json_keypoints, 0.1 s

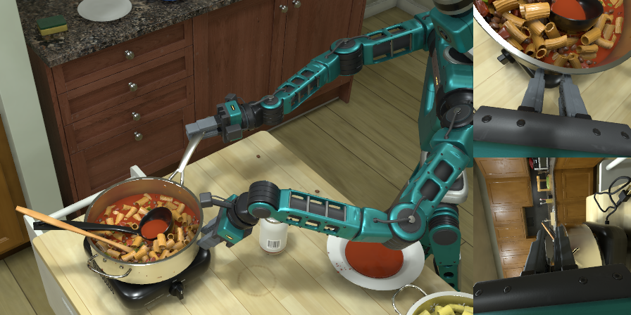R 682 236 210, 88 46 -9, -2 -17 -99, 12. L 599 495 133, 58 -12 -80, -7 -99 10, 25. Camera 417 1428 1241, 9 -73 -67, -99 -15 2
{"right": {"points": [575.7, 181.0, 221.1, 682.2, 238.6, 225.8, 681.6, 233.2, 193.8]}, "left": {"points": [528.9, 509.9, 229.3, 597.2, 473.3, 135.1, 600.3, 517.5, 130.6]}}

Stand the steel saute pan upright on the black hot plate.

{"right": {"points": [575.3, 182.4, 220.7, 681.2, 239.7, 220.0, 680.9, 236.5, 199.8]}, "left": {"points": [529.2, 509.3, 228.7, 597.7, 472.5, 134.6, 600.8, 516.5, 130.1]}}
